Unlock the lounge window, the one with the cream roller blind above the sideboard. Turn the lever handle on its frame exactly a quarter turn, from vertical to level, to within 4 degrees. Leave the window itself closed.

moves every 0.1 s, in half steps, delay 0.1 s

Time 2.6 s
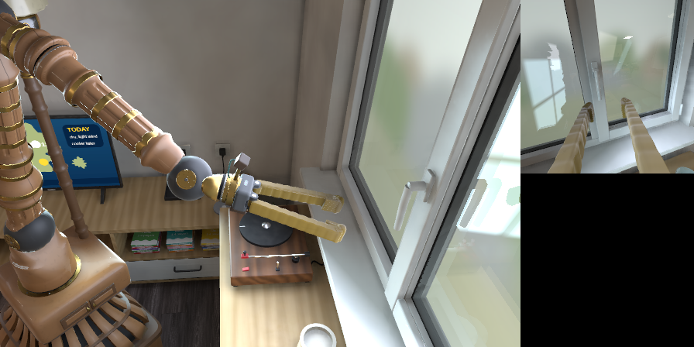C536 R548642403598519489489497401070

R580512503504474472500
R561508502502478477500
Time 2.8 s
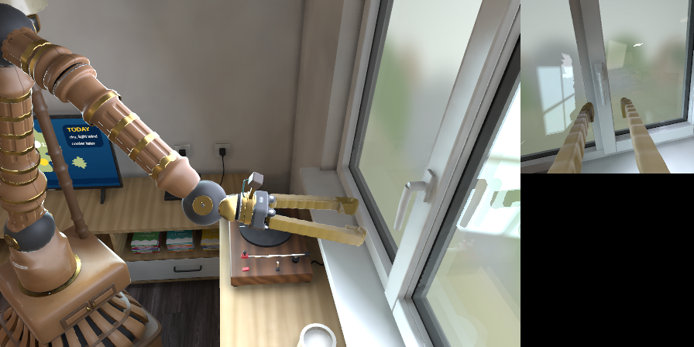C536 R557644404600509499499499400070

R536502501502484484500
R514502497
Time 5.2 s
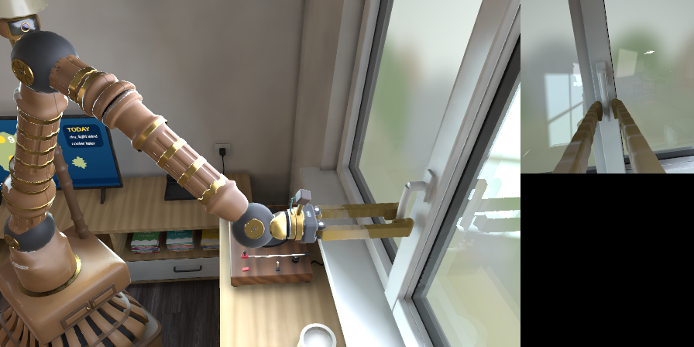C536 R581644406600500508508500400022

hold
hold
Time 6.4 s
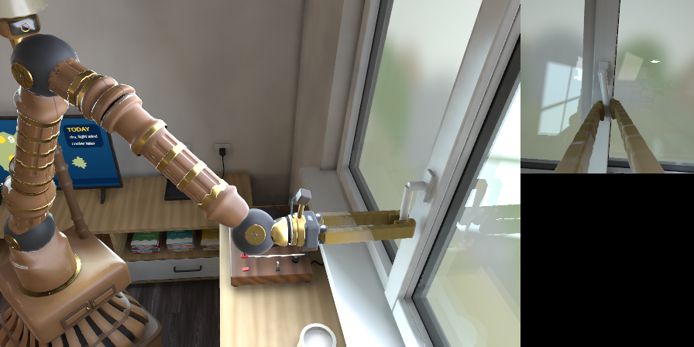C536 R581643401600500509509476403012

R503480452460504493500
R504478455462504494500
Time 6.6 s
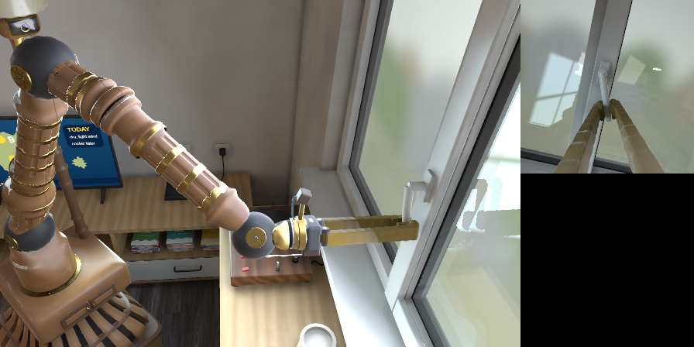C536 R582642398600501510509461408012

R504474456462504494500
R505472459460504493500
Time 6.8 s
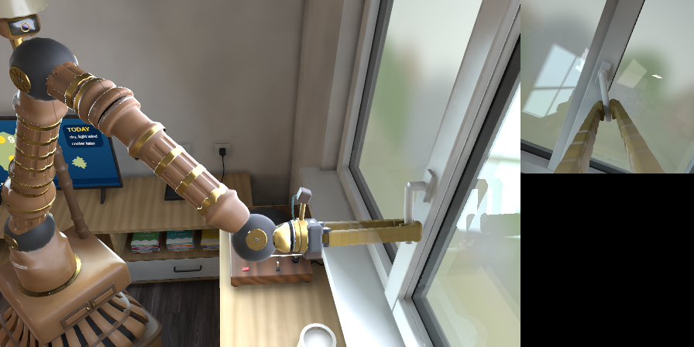C536 R582641395600501510509448415012

R504470461460504493500
R505468464462504494500
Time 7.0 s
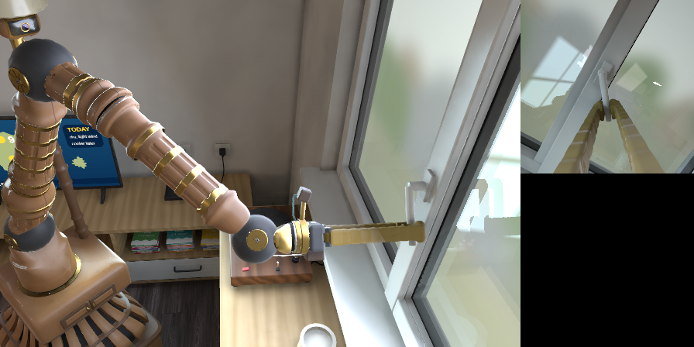C536 R582639392600501510508436424012

R505464465460504493500
R504462467460504491500
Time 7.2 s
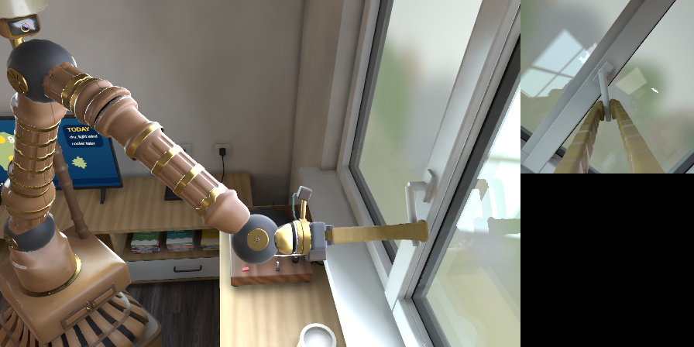C536 R582637390600501509507426433012

R504460472460504491500
R504458474460502491500
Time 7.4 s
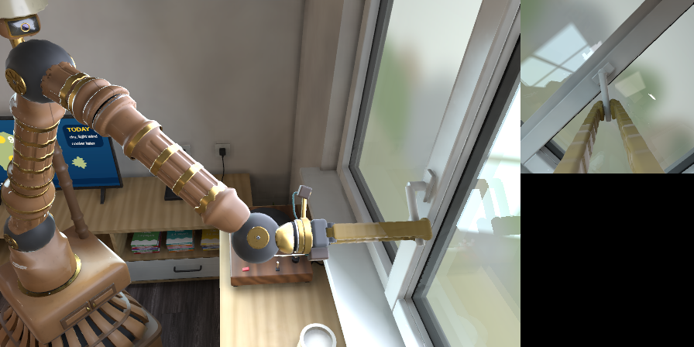C536 R583634388600502509506417445012

R504456478460502493500
R505456481460502491500
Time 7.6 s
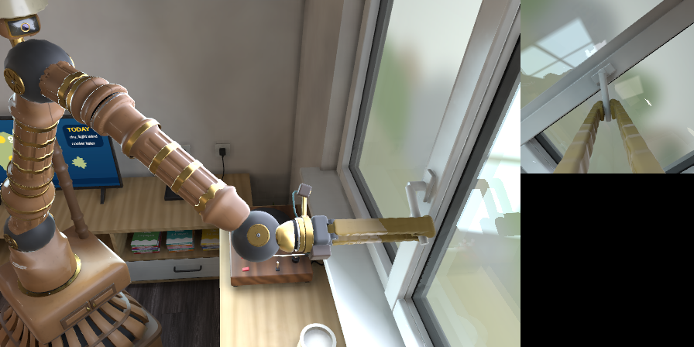C536 R583631386600502509505410457012

R504454484459502491500
R503452486459502491500
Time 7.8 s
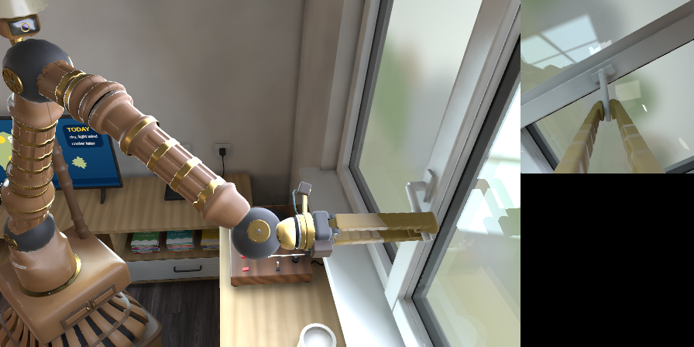C536 R583628385600502509504405470012

R504452491459502491500
R502454494462500492500
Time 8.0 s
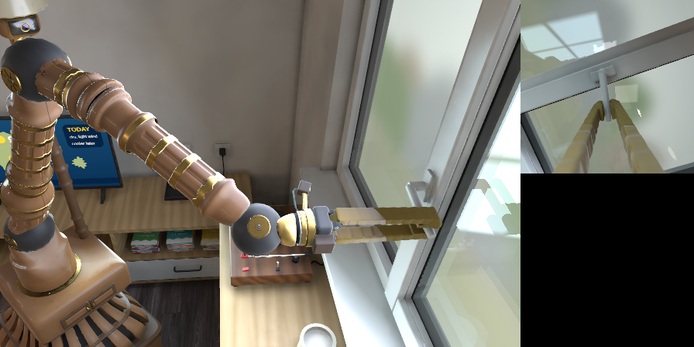C536 R583625384600502508503401484012

R502464494475500493500
R503476497
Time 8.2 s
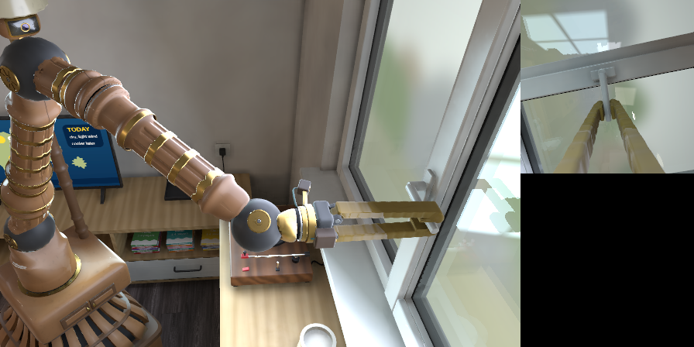C536 R583622384600502508502400498012

hold
hold
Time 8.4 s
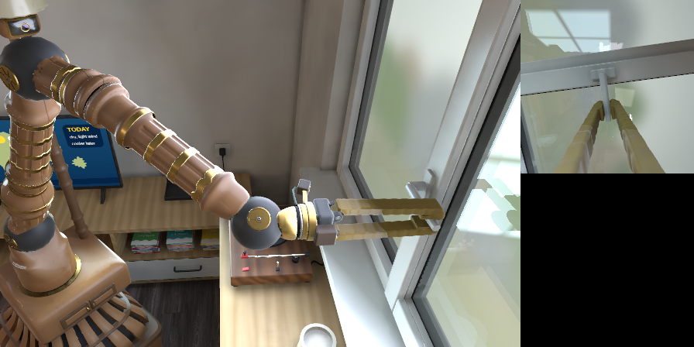C536 R583621384600501508501400501012

R501492496497500497511
R501498498497500497517
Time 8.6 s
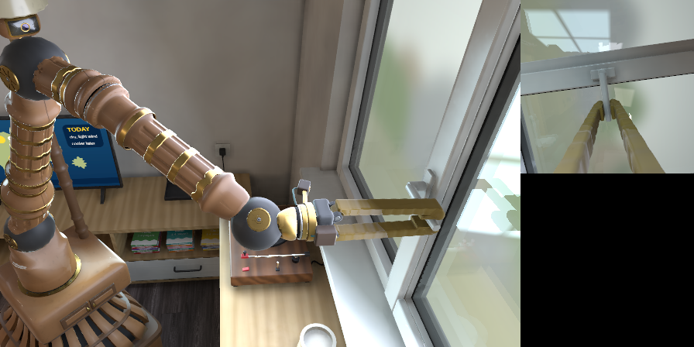C536 R583621384600501508501400501012

R501500498
hold
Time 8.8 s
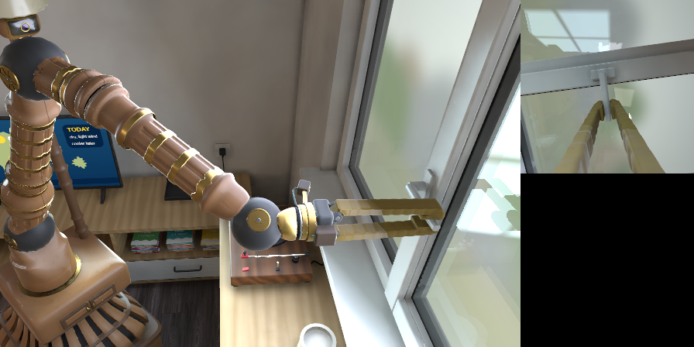C536 R583621384600501508500400501012

R501500498496500499500
hold
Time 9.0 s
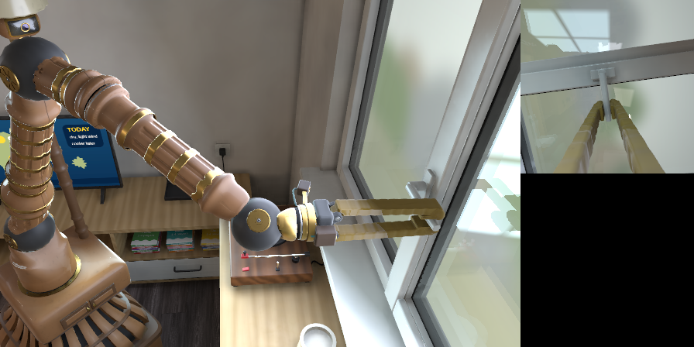C536 R583621384600500508500400501015

hold
R494502498498500499540
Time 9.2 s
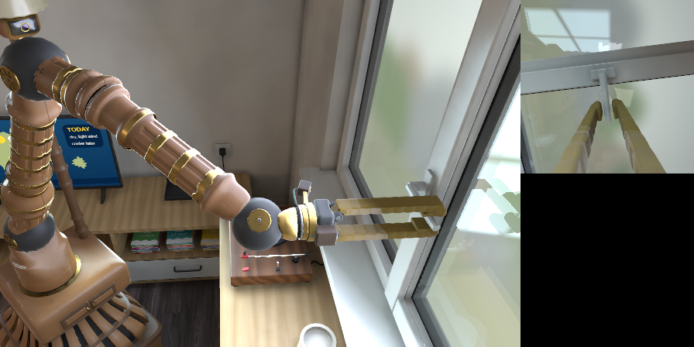C536 R583621384600500508500400502029

R476502495
R452502492
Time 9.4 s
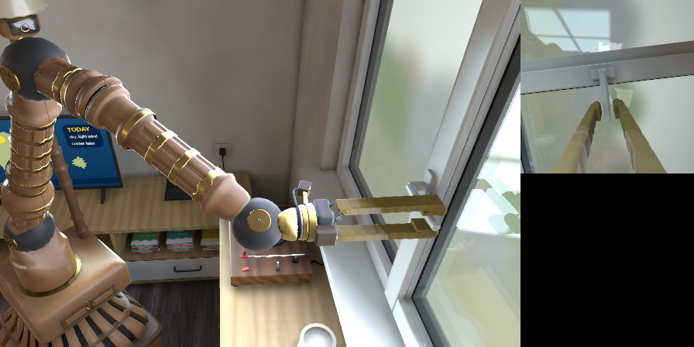C536 R583621384600500508500400503034

R422500492
R403500491
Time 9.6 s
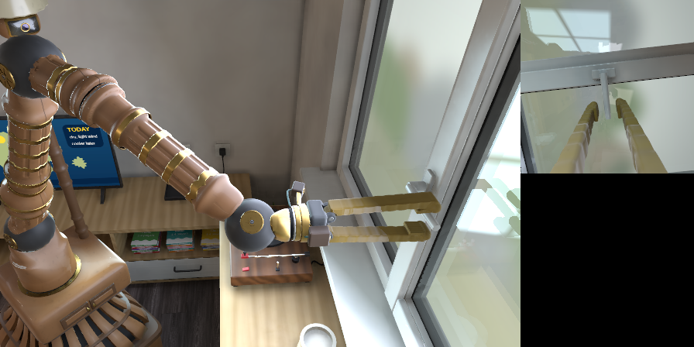C536 R578621384600500508500400503050

R398500487
R406502488
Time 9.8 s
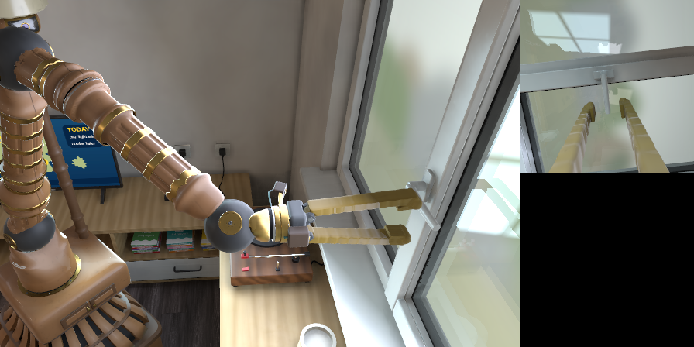C536 R568621383600499508499400503068

R426502491
R450502496
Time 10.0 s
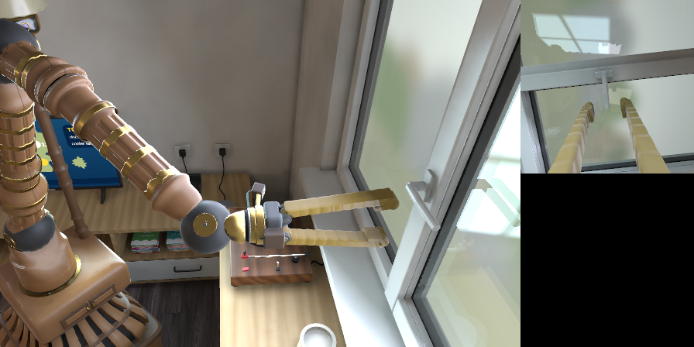C536 R558621382600499507499400503069

R474502495
hold
